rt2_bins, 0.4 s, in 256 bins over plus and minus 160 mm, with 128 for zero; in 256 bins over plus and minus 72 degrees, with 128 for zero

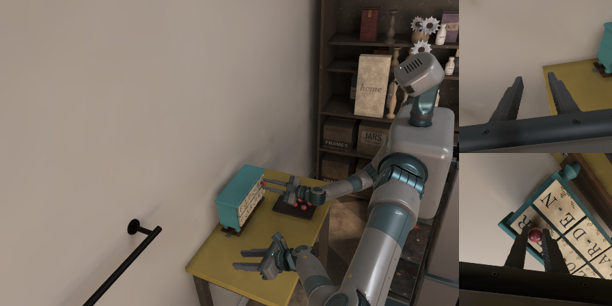R 656 -91 149, 100 1 1, 0 79 -61, 25. L 512 429 231, 90 0 -43, 0 -100 0, 48. Base. Camera 54 1116 1199, 46 -71 -53, -87 -48 -11

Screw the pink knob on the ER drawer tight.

0 128 128 128 62 127 129 182 128 128 128 128 128 128 159 128 128 128
